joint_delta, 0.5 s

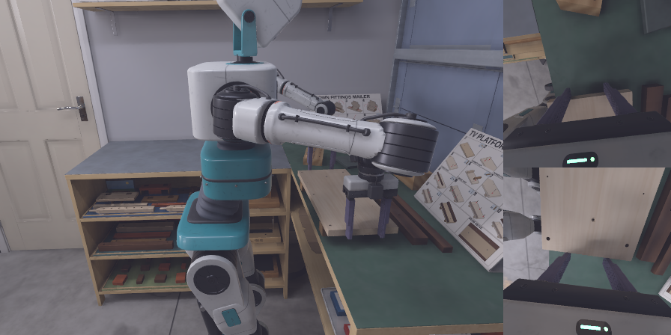R joints 86 34 -105 111 -101 78 -12, 392 -128 51, 1 -5 -100, 100 3 1, 80. L joints 91 72 -113 116 79 -73 -43, 377 356 48, 0 5 -100, 100 3 0, 81. Torso joints 388. Base. Camera 71 -866 542, 1 93 -36, 100 -2 -2

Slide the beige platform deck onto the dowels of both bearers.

R506535512521512485481489 L503526512494527507459499 B500500500
